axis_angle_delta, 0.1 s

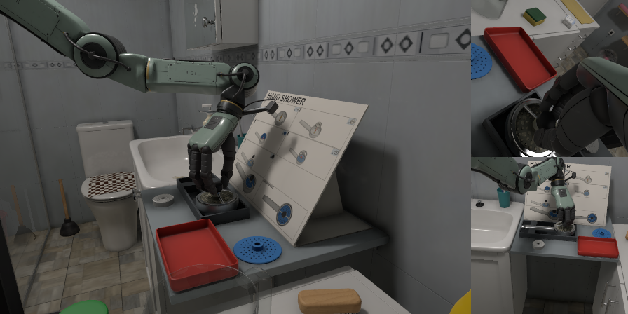R 662 16 75, 0 0 -100, -57 -82 0, 25, tips 19 31 149, 30 75 150, 8 74 150, -13 49 79. Base. Camera 826 -662 342, -16 95 -28, 99 16 -2

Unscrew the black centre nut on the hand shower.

position: 0.0 0.0 0.0; rotation: 0.00 0.00 1.00 10.1; gripper: 2.4; thumb: 0.0 0.0 0.0; index: 0.0 -0.1 0.0; middle: 0.1 0.1 0.0; ring: 0.0 0.0 0.0
base: 0.0 0.0 0.0
